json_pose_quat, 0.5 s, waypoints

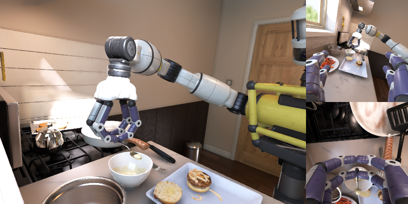R 879 -275 111, 7 6 -100, -97 -22 -8, 0, tips 29 -13 210, 29 9 210, -29 14 211, -29 -14 211. L 600 310 247, 38 -92 -7, -88 -38 28, 202, tips 29 117 235, 29 -117 234, -29 -117 234, -29 117 234. Camera 1062 310 381, -50 -85 -19, -87 49 7
{"right": {"position": [0.879, -0.275, 0.111], "rotation": [0.044, -0.781, 0.623, -0.009], "gripper": 0.000, "thumb": [0.029, -0.013, 0.210], "index": [0.029, 0.009, 0.210], "middle": [-0.029, 0.014, 0.211], "ring": [-0.029, -0.014, 0.211]}, "left": {"position": [0.600, 0.310, 0.247], "rotation": [0.457, 0.658, -0.319, 0.507], "gripper": 0.202, "thumb": [0.029, 0.117, 0.235], "index": [0.029, -0.117, 0.234], "middle": [-0.029, -0.117, 0.234], "ring": [-0.029, 0.117, 0.234]}}

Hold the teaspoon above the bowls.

{"right": {"position": [0.880, -0.275, 0.111], "rotation": [0.043, -0.781, 0.623, -0.009], "thumb": [0.029, -0.011, 0.209], "index": [0.029, 0.008, 0.210], "middle": [-0.029, 0.011, 0.210], "ring": [-0.029, -0.011, 0.210]}}
